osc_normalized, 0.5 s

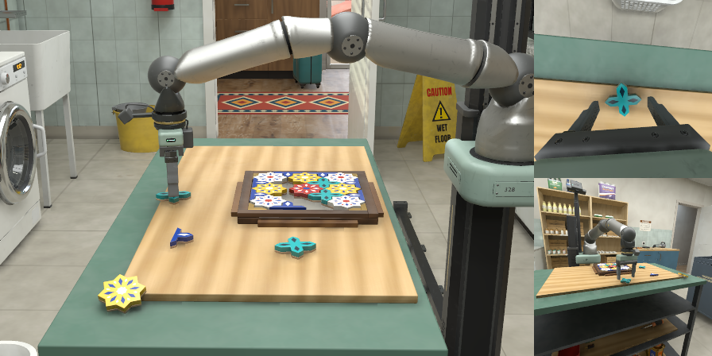R 149 -715 49, 0 0 -100, -99 -17 0, 86. Camera 1588 -478 529, -95 -3 -31, -3 100 -1

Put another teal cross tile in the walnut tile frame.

[0.000, 0.002, -0.090, 0.000, 0.000, 0.000, -0.57]
